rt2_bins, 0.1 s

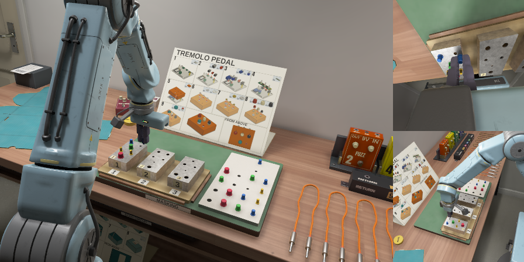R 526 126 954, 1 0 -100, 0 -100 0, 7. Base. Camera -200 -325 1441, 82 32 -47, 39 -92 6

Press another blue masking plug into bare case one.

0 128 130 128 128 128 128 255 128 128 128
